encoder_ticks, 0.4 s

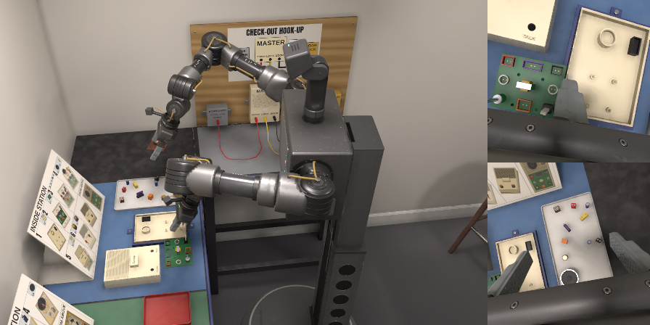R joints 108 38 -111 112 -64 -19 -24, 604 -248 238, 51 5 -86, 8 -100 0, 110. L joints 93 -9 -123 98 -69 -27 27, 518 15 72, 47 7 -88, 15 -99 0, 0. Torso joints 830. Base. Camera 276 1252 1382, -1 -78 -63, -100 1 0
3277,2484,786,3318,1324,1836,1777,110,3110,1950,649,3163,1267,1741,2353,0,830,0,0,2048

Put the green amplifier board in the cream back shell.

3278,2481,786,3319,1321,1836,1781,110,3136,2008,658,3280,1259,1702,2408,40,830,0,0,2048
